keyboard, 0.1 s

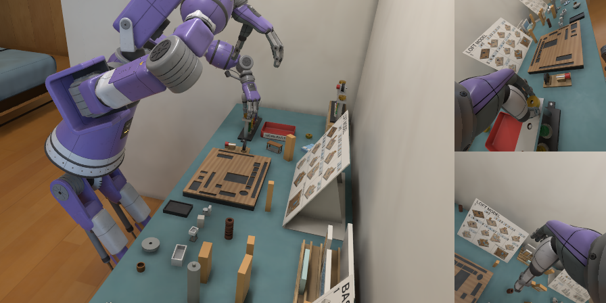R 91 248 998, 0 100 0, 96 0 -27, 96, tips 15 -12 123, 21 106 124, 4 106 125, -13 107 122. L 127 632 1540, 0 100 0, -38 0 92, 21, tips 19 -28 124, 23 -67 125, 5 -61 124, -10 -41 59. Base. Camera 1552, 3 47 88, 100 -6 0

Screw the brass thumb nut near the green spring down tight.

L> f1 e11 x15 thumb -1 4 2 index 0 -1 1 middle 1 -2 1
